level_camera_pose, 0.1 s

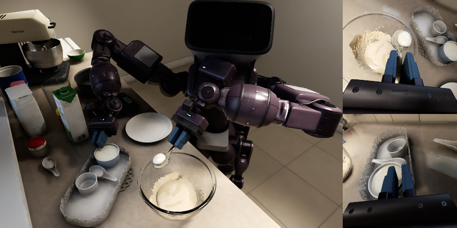R -271 607 629, -14 24 -96, -97 17 18, 11. L 12 502 522, -56 57 -60, -74 -1 68, 15. Camera 680, 0 60 80, 100 1 0
R432652407486524404403517518011 L503626380444557440426499568015

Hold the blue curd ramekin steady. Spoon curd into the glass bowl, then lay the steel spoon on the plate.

R432653407487524404403517518010 L506627376453571447424499566000
